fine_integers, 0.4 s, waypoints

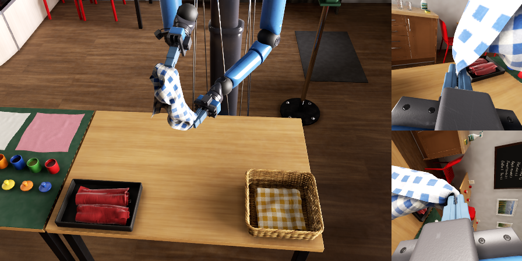R 528 -129 494, 93 -11 -34, 34 -5 94, 5. L 544 -53 246, 91 -40 -12, -40 -92 -1, 6. Base. Camera 1451 136 1156, -68 -14 -72, -17 99 -3
52761,-12911,49353,15363,13489,9536,472,54394,-5281,24583,21231,-4500,18824,623,0,0,0

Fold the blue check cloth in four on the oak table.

52490,-11819,49584,15396,13470,9438,427,54205,-4378,24684,21147,-4515,18721,482,-32,-627,-170
